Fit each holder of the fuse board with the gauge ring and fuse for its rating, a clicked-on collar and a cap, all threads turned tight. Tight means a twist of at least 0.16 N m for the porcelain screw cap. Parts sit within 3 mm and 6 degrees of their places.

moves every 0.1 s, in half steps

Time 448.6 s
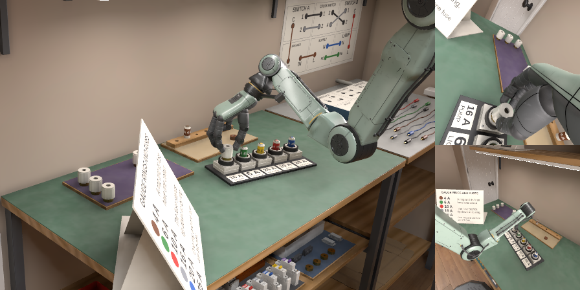C523 R519659629500600500402500478026t519534649i531578650m508579650r487548574e595629577

R500500500502570499500t502518495i499491498m499491497r500501497
R500500500500570500500t502519495r500501497
R500500500501570502500r500501497
R500500500501570502500r500501497
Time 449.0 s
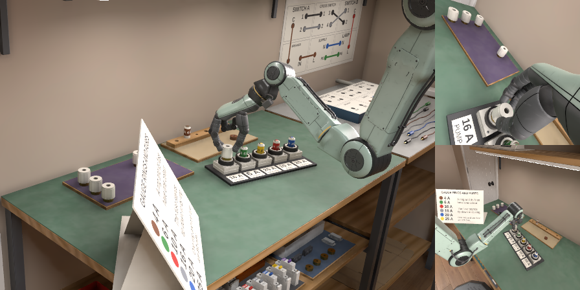C523 R519659629500600500405500531025t520534649i531578650m508578650r487550570e602633565

R501500502500570500500
R500500503502568499500
R500500503502566499500r500502499
R501500502500566500500
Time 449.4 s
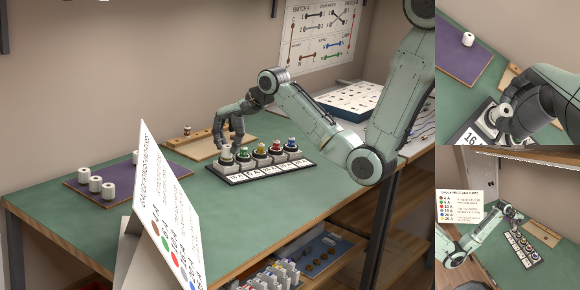C523 R519659629500600500433500575025t521534649i531578650m508578650r487551568e604635559

R501500502500568500500
R501500502502568499500
R501500502502568499500
R501500502499570498500
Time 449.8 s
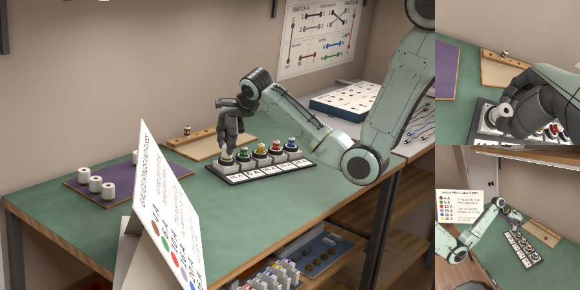C523 R519659628499600501480499598025t521534649i531578650m508578650r487552568e599634558

R502500503499570498500
R502500503499570498500
R502500503499572498500t499519494i498492497
R502500503499570498500
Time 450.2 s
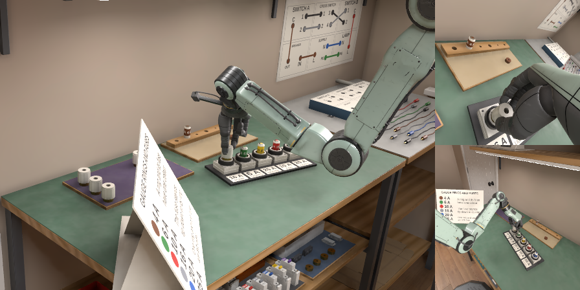C523 R518659629499600500534500594025t520533649i531577650m508578650r487552568e587631562

R504500502500550497500
hold
hold
Rt501518495i499493498m500494497
